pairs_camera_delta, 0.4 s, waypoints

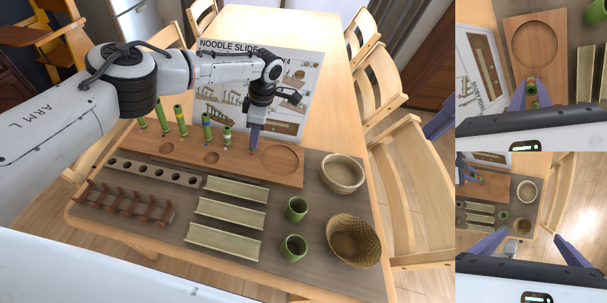R 359 -18 276, 0 62 79, 97 19 -15, 128. L 87 -34 661, 0 62 79, -25 76 -60, 24. Base. Head 14 52. Camera 1280, 0 -62 -79

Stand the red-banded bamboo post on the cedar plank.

R: position x=+0 y=+0 z=+0 | L: position x=+0 y=+6 z=+8 rotation rx=-0.1 ry=+0.1 rz=+0.5 grip=+26 | base forward=+0 left=+0 turn_left=+0.0 | head pan=+0.1 tilt=-0.1
